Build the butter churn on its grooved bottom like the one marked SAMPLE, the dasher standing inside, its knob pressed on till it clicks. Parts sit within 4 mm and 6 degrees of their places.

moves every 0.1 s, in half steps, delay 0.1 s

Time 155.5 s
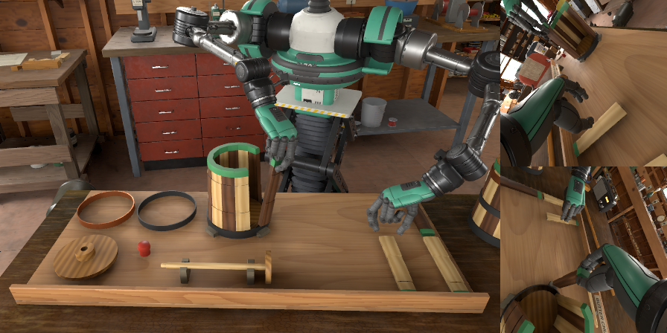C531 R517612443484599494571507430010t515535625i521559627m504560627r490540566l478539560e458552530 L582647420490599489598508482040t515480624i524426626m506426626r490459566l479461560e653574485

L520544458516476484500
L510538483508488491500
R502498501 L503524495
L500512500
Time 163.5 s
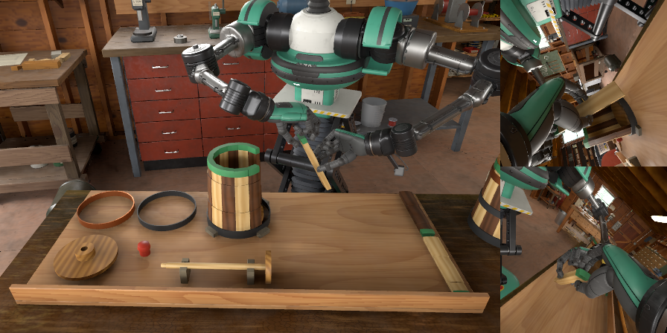C531 R534607464539592512588460524021t515530624i522566625m505565626r490540566l478539560e464577525 L545629466414545478524500403028t515476624i523433625m507434625r490457556l478458551e658574490

Rt500506500i500496500m499495500
Ri500496500m500494499
Rt500504499i499496500m500493498
Rt500507498i499496500m501493498
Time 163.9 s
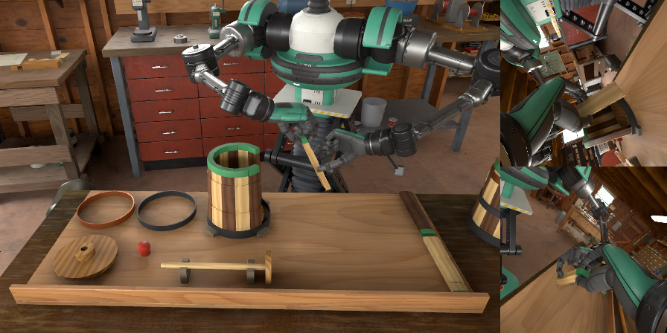C531 R534607464539592512588460524011t516535625i522561626m504560627r490540566l478539560e464577525 L545629466414545478524500403028t515476624i523433625m507434625r490457556l478458551e658574490

Rt500511497i499496500m501493498
Rt500513497i500496500
Rt500514496i500496500
Rt499515495i500494499m500493497
Rt499514496
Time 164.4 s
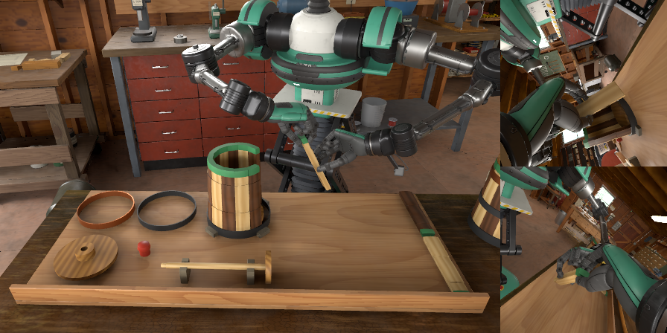C531 R534607464539591512588460524009t516536625i521560627m504560627r490540566l478539560e464577525 L545629466414545478524500403028t515476624i523433625m507434625r490457556l478458551e658574490

Lt501482496i499509498m499509497
Lt500494499i500503499m500503499
Lt500501500i500499500m500499500
Lt500501500
Lt500501500i500498500m500498500
Lt500501500i500498500m500498500
